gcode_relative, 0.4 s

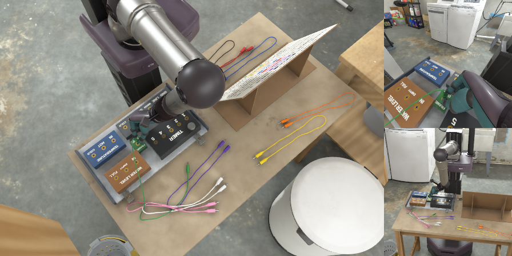R 194 -175 50, 22 -48 -85, -96 -27 -10, 1, tips 14 35 125, 16 55 126, 6 45 63, -10 43 56, -22 42 51. Base. Camera 677 -249 1149, -33 21 -92, 63 77 -5

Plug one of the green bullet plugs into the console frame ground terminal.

G91 G1 X-1.0 Y-0.1 Z6.4 A0.0 B0.0 C0.0 S0.0
